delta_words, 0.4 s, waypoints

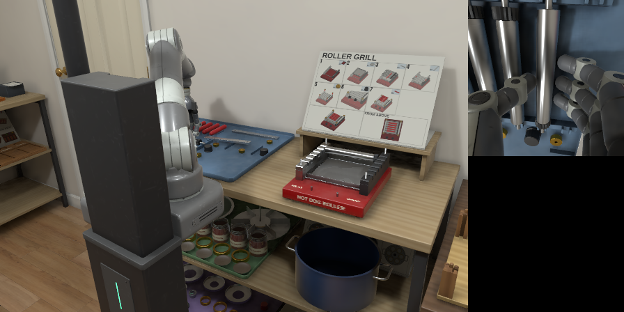R -238 585 1620, -6 99 -10, 55 12 82, 25, tips 0 -25 176, 30 24 178, 0 23 178, -30 23 178. Base. Camera 620, -2 39 92, 100 5 0

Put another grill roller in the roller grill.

R near 1 tipaway 0 close 3t500499500i500496500m500496500r500496500
